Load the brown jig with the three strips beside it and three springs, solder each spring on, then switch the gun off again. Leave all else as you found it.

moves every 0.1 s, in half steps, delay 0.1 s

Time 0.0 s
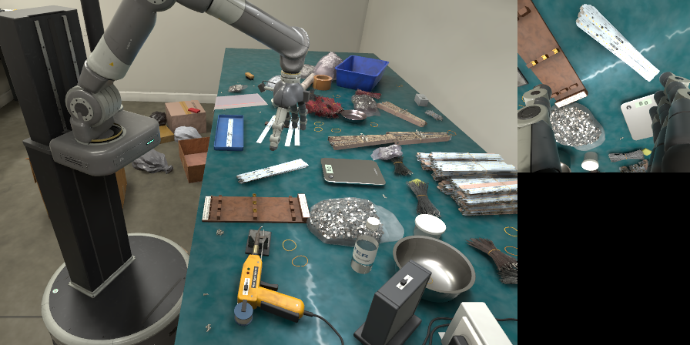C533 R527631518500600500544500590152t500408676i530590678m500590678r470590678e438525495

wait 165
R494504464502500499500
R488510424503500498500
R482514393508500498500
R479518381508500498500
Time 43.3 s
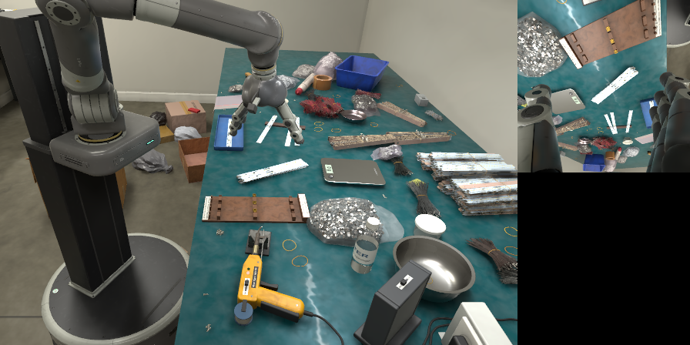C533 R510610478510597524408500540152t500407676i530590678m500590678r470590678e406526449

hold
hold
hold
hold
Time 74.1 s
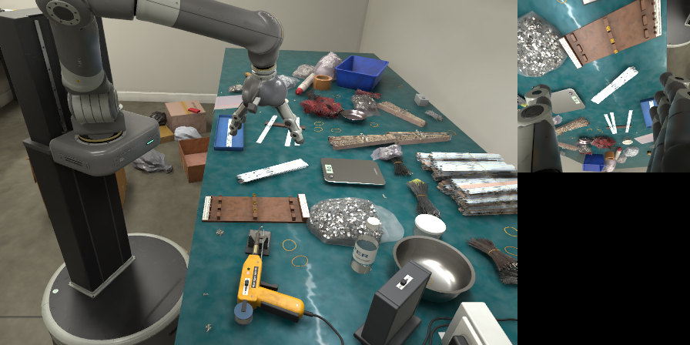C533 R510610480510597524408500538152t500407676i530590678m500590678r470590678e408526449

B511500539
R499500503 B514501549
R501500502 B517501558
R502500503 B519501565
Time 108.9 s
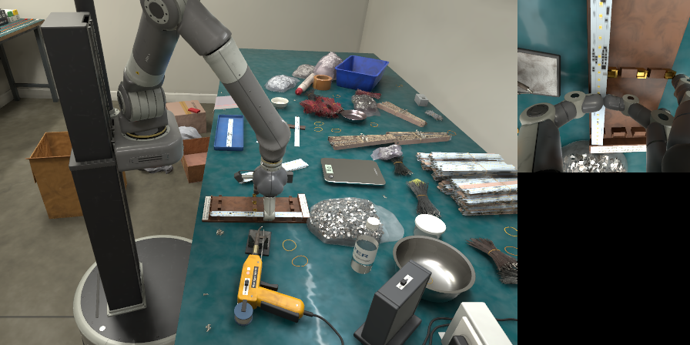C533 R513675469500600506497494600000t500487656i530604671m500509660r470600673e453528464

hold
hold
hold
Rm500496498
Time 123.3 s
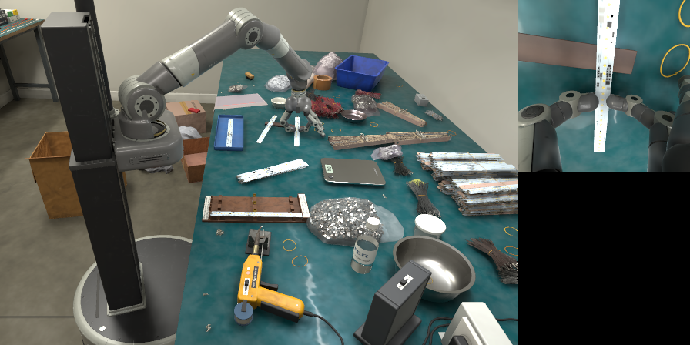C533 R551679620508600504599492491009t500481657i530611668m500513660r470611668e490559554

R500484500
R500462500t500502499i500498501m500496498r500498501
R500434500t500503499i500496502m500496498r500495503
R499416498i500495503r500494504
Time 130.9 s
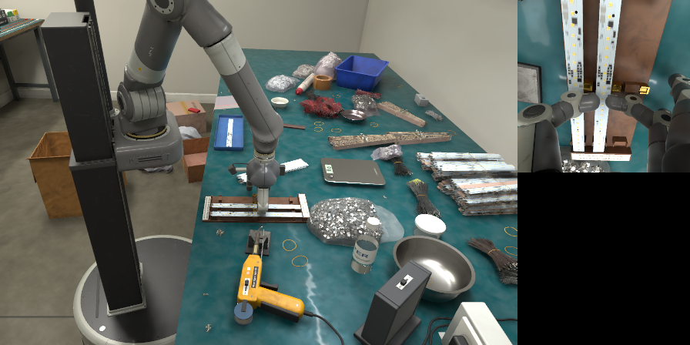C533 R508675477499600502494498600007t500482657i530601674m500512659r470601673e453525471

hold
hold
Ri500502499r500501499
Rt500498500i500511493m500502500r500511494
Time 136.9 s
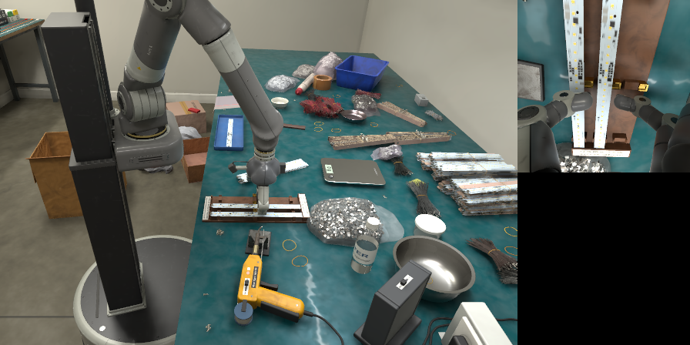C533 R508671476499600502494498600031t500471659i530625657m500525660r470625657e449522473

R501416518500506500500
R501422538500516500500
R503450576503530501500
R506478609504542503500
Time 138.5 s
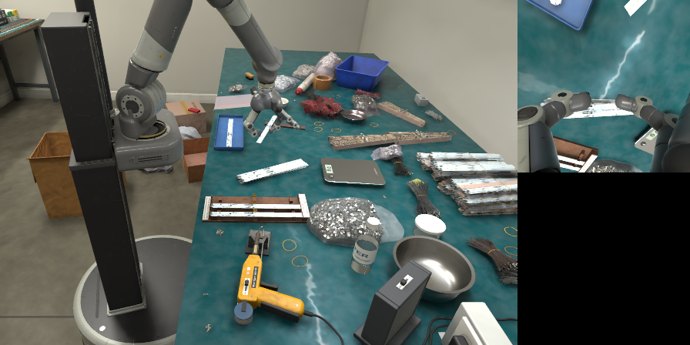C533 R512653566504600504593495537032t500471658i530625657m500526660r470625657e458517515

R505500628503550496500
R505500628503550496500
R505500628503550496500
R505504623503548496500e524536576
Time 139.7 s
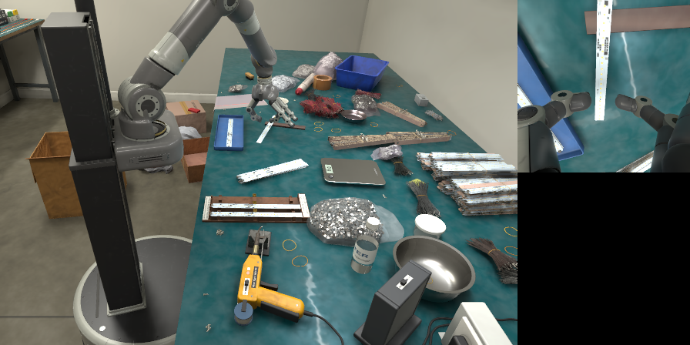C533 R515666615508600502595492470032t500471658i530625657m500526660r470625657e471534548

hold
hold
hold
hold
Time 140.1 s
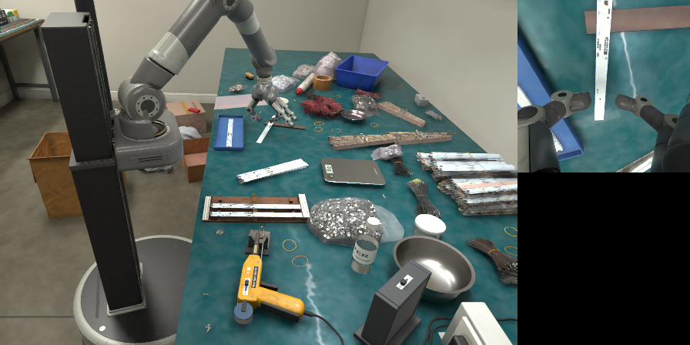C533 R515666615509600502595492470032t500471658i530625657m500526660r470625657e471534548

hold
hold
hold
hold
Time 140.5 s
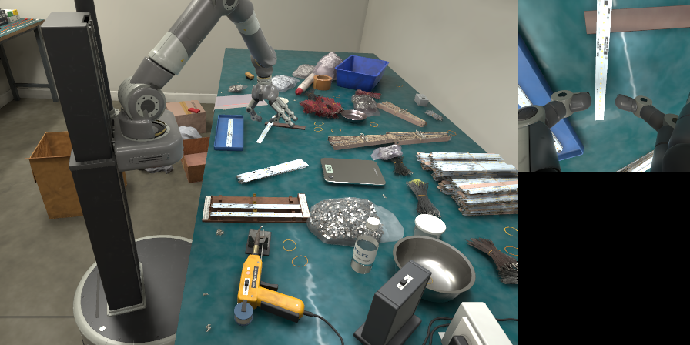C533 R515666615509600502595492470032t500471658i530625657m500526660r470625657e471534548

hold
hold
hold
hold
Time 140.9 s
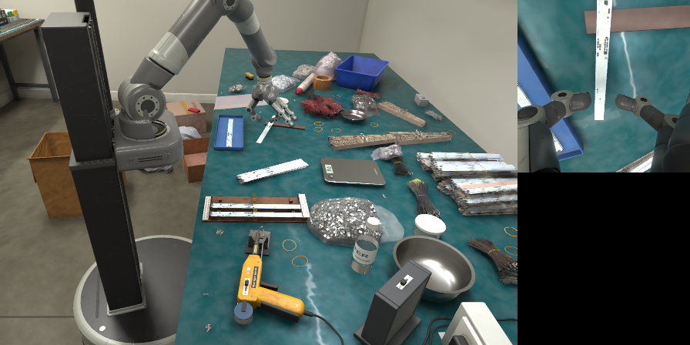C533 R515666615509600502595492470032t500471658i530625657m500526660r470625657e471534548

hold
hold
hold
R500526500t500502499m500499499
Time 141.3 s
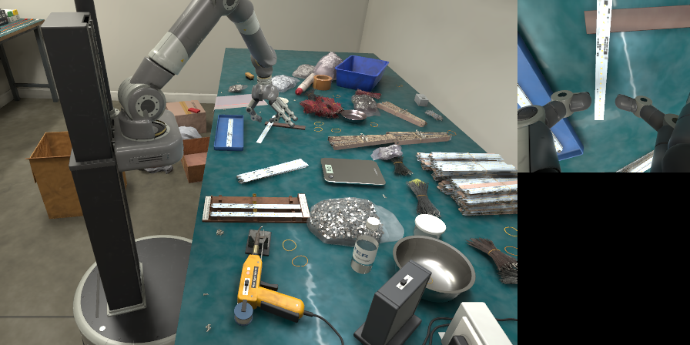C533 R515666615509600502595492470032t500471658i530625657m500526660r470625657e471534548

R500552500t500503499i500498502m500496498r500498502
R500558500t500503500i500499500m500498500r500500499
R498546501t500502499i500499501m500498499r500499501
R500532500t500501500i500497502m500498500r500497502
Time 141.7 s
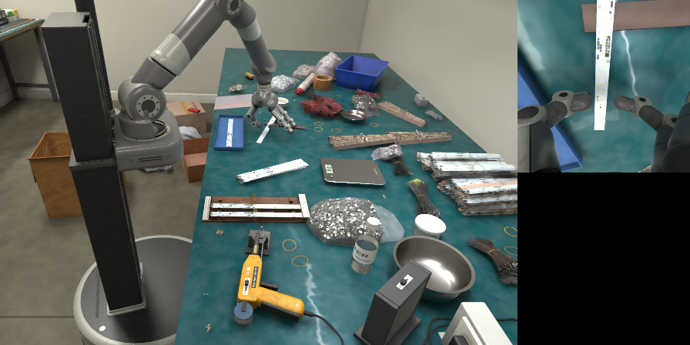C533 R515676615508600501595493470027t500473658i530622659m500524660r470623659e475539552

R500522500i500504496m500501500r500504496
R500510500i500503497m500501501r500503497
hold
hold
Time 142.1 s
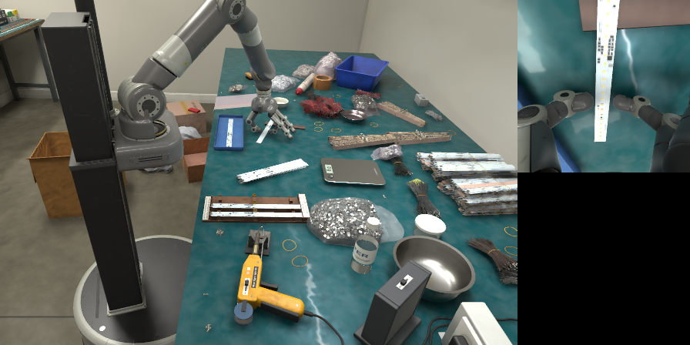C533 R515680615509600502595492470027t500474658i530624657m500524660r470624657e476541553

hold
hold
hold
hold
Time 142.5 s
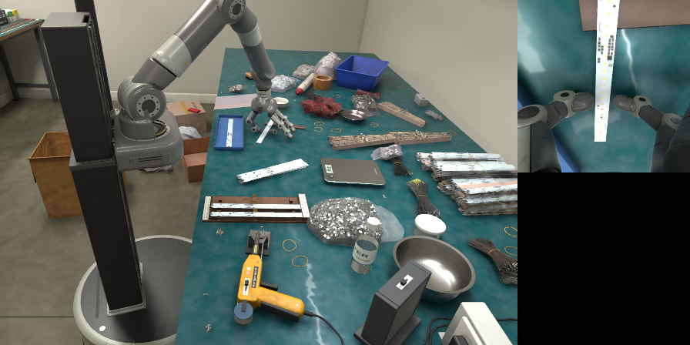C533 R515680615509600502595492470027t500474658i530624657m500524660r470624657e476541553

hold
hold
hold
hold
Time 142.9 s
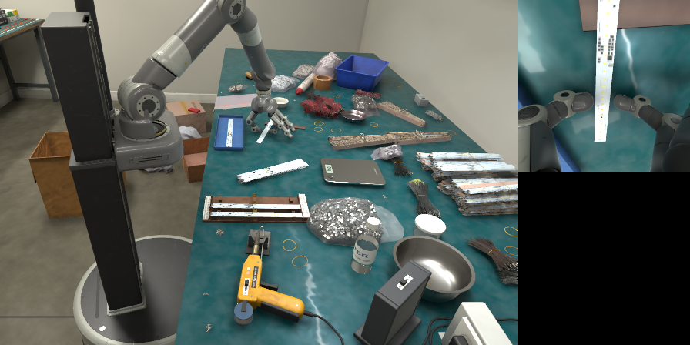C533 R515680615509600502595492470027t500474658i530624657m500524660r470624657e475541553

hold
hold
hold
hold
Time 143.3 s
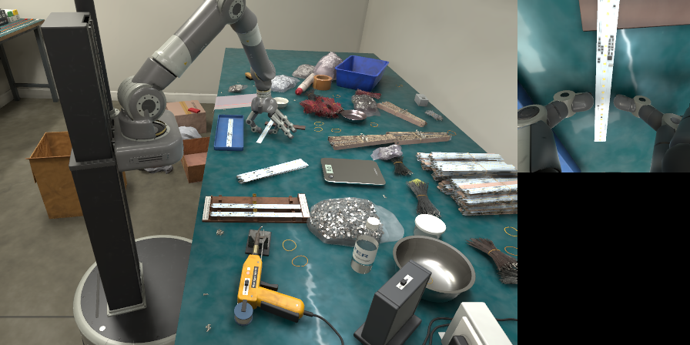C533 R515680615509600502595492470027t500474658i530624657m500524660r470624657e475541553

hold
hold
hold
Rt500503500m500497500
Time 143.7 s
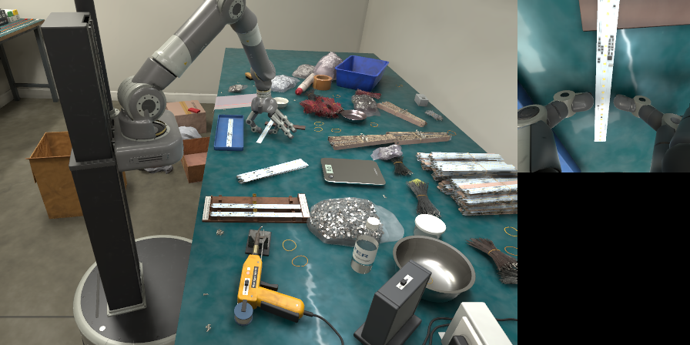C533 R515680615509600502595492470027t500474658i530624657m500524660r470624657e476541553

Rt500505500m500495500
Rm500495500
Rt500504500m500495500
Rt500503500m500495500
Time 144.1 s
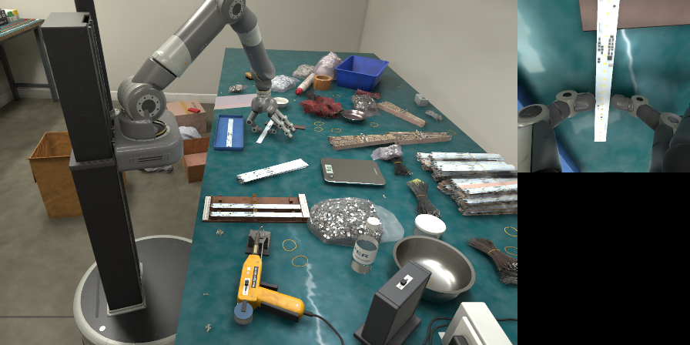C533 R515680615509600502595492470018t500478658i530624657m500519660r470624657e476541553

Rt500503500m500495500
Rt500503500m500495500
Rt500499499m500499499
Rt500500499i500496504m500498498r500496504
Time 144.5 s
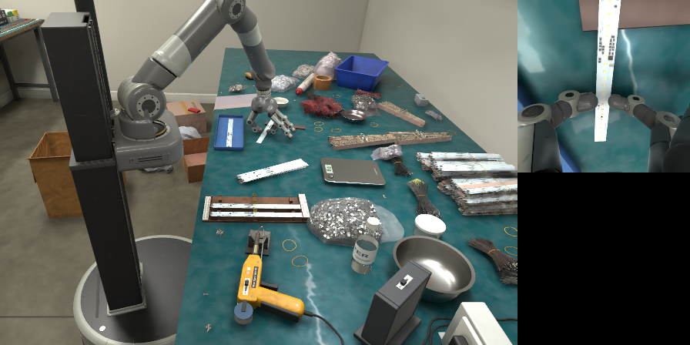C533 R515680615509600502595492470012t500480658i530624657m500515660r470624657e475541553

Ri500493506r500493506
Rt500502500i500493506m500497499r500493506
hold
Ri500496503r500496503
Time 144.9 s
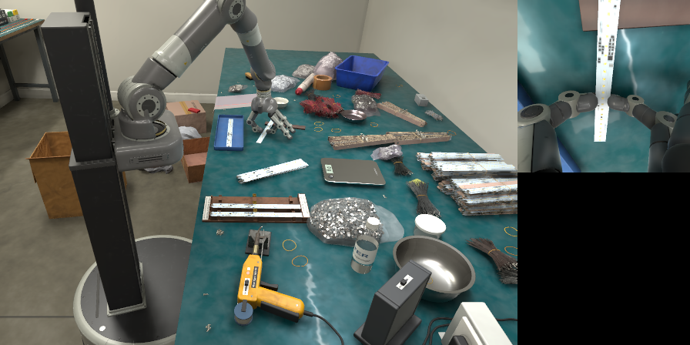C533 R515680615509600502595492470012t500480657i530618663m500515660r470618663e475541553

Rr500496503
Ri500497502
Ri500497502r500497502
hold
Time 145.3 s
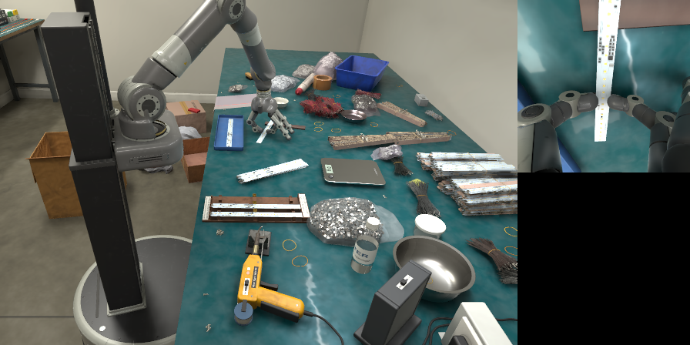C533 R515680615509600502595492470011t500480658i530615665m500515660r470614665e475541553

Ri500497502r500498501
Rr500498501
hold
hold
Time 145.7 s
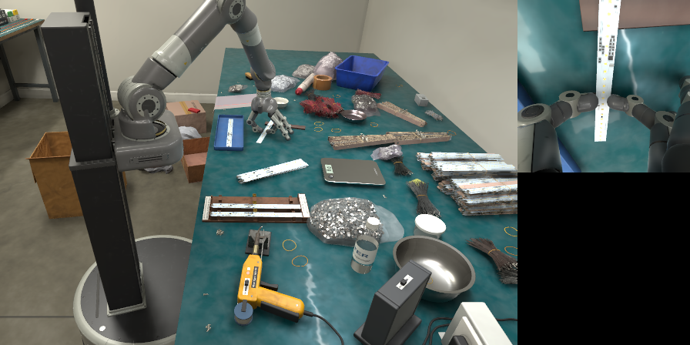C533 R515680615509600502595492470011t500480658i530611667m500515660r470611667e475541553

hold
R500484500t500502499i500497502m500496498r500498501
R500464500i500495503m500495498r500495503
R500440500t500503499i500494503r500493504e485470477
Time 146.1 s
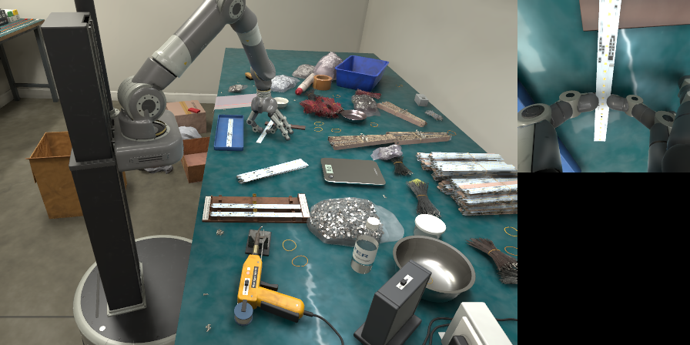C533 R515677615509600502595492470009t500481658i530610668m500513659r470609668e474539552

R499422498i500494503r500493504e480464468
R501414490500498500500i500495503m500496498r500495503
R499416478500492500500i500496502m500495498r500497502
R502436446498476501500i500497502r500498501
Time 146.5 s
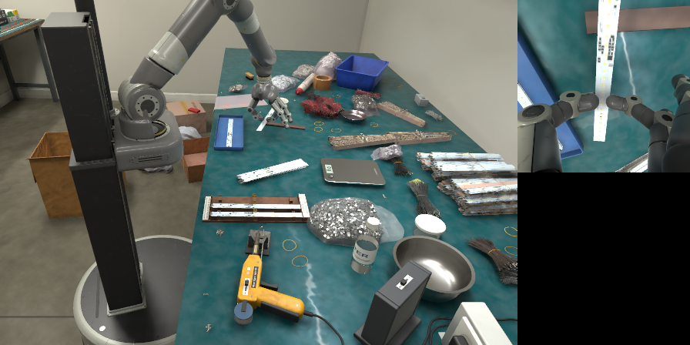C533 R515661614509600502596492472009t500481658i530603672m500513660r470602673e468530543

R503460411499462503500
R502482389499452503500
R501494378497448504500
R502500375497448504500
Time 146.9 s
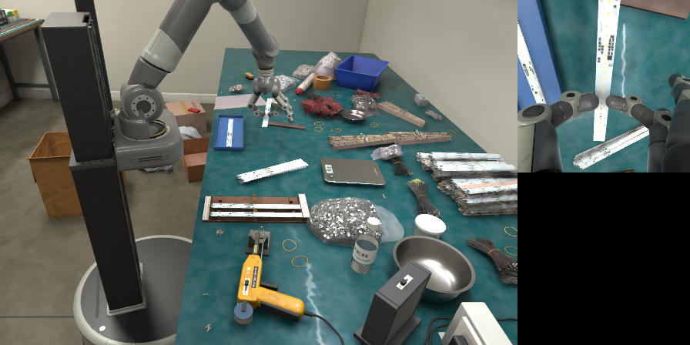C533 R515653594508600504600492502008t500481658i530601674m500513660r470600673e463521527

R502502375497448504500e484480422
R502500375497448504500
R503500377497448502500
R502500375497448502500
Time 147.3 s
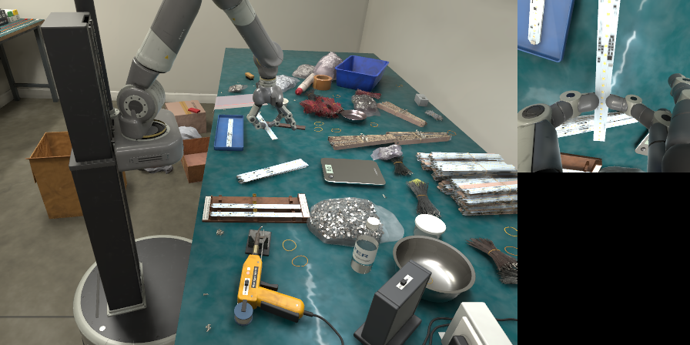C533 R515653566504600505591494541008t500481658i530600674m500513660r470600673e458517511

R502500375497448502500
R502500375497448502500
R501500378497446502500
R501500378498446501500e480498447
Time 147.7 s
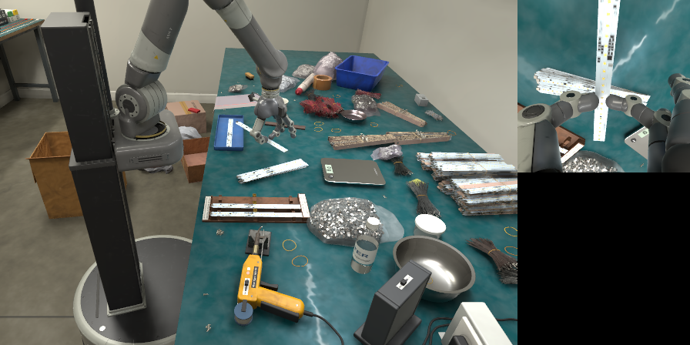C533 R515653539502600505568495574008t500481658i530600674m500513660r470600673e451515500

R501500378498448501500e480500447
R502500375496448500500e480502452
R501500378496448500500e482504455
R501500378496448500500
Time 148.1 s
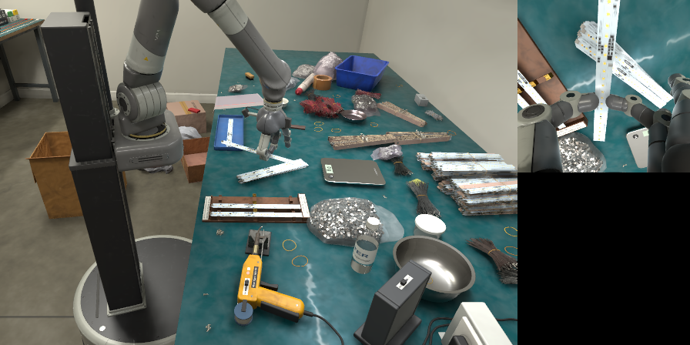C533 R515653512500600504533496594008t500481658i530600674m500513660r470600673e446515488

R501506383496450500500
R502532409497460499500
R502560442497474499500
R502568471497488499500
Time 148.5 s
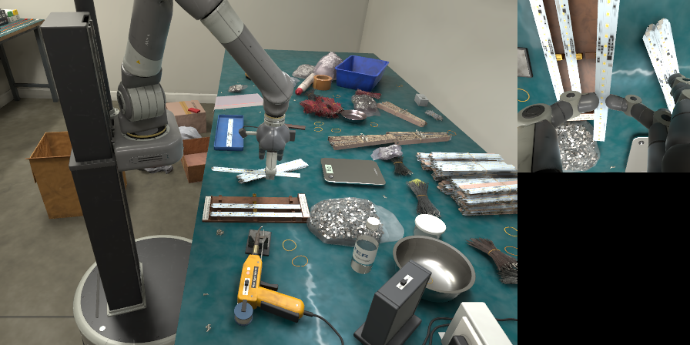C533 R515658489499600503500497600008t500481658i530600674m500512660r470600673e448519477

R502558495
R499534503
hold
hold
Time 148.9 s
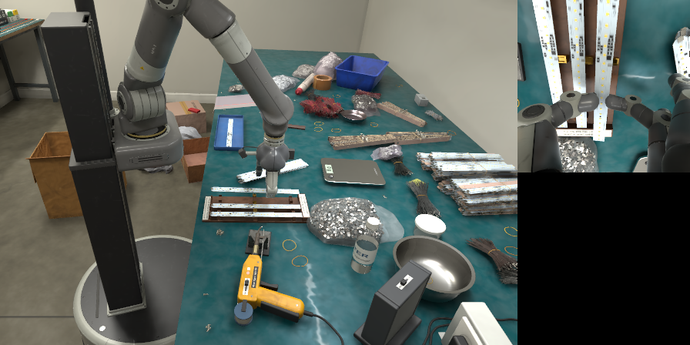C533 R515668487499600502497498600007t500481658i530600674m500512660r470600673e453523474

hold
hold
hold
hold
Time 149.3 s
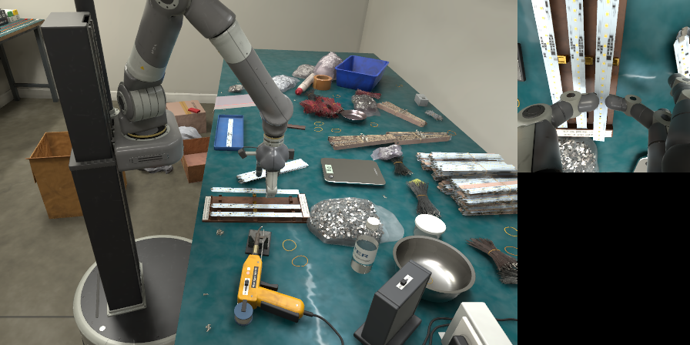C533 R515668487500600502497498600007t500482658i530600674m500512660r470600673e453523474

hold
hold
hold
hold
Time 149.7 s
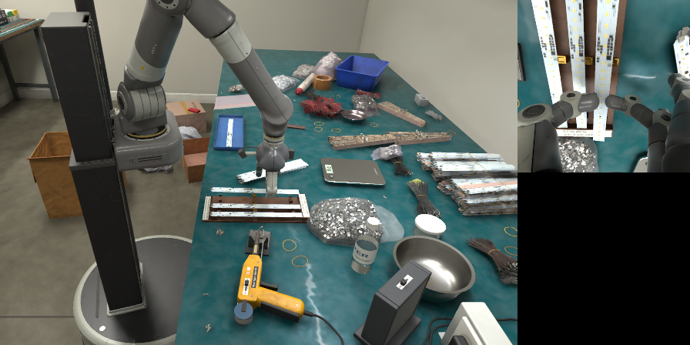C533 R515668487500600502497498600007t500482658i530600674m500512660r470600673e453523474

hold
hold
Rt500503499m500497499r500499500
hold
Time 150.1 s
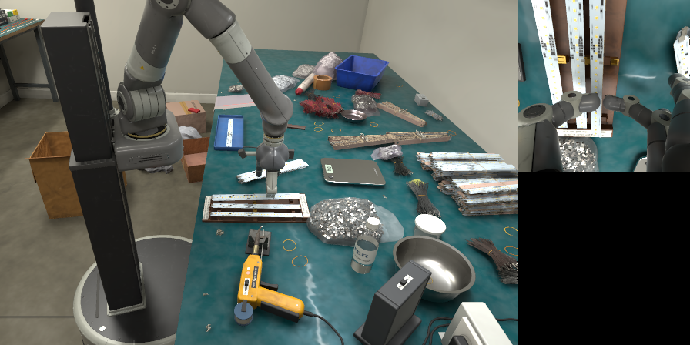C533 R515668487500600502497498600002t500483657i530600674m500509658r470600673e453523474

hold
Rt500504501i500524483m500499502r500525483
hold
Rt500504501m500499502
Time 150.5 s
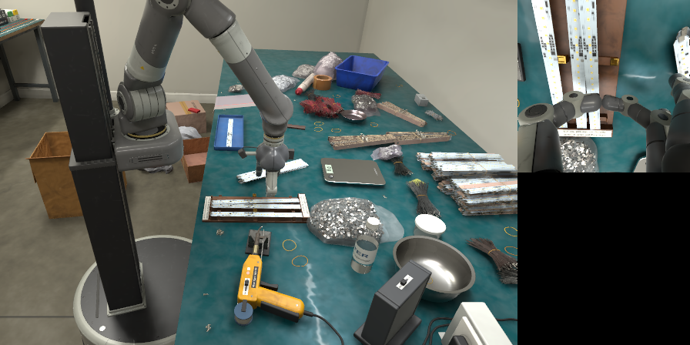C533 R515668487500600502497498600000t500486657i530612666m500508659r470612666e453523474

Rt500505500
Rt500502499i500501500m500497499r500500501
Ri500496504m500496498r500497503
Ri500493506r500494505
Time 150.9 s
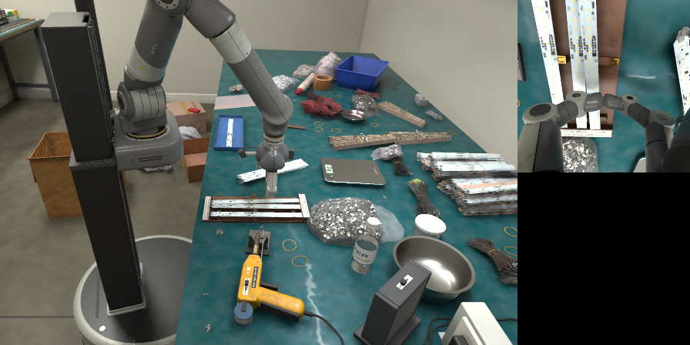C533 R515668487500600502497498600000t500488658i530624657m500508661r470624657e453523474

Rt500502498i500493506m500496498r500493506
Ri500495504r500492506
Rt500502499i500495503r500493505
Ri500497502r500496503
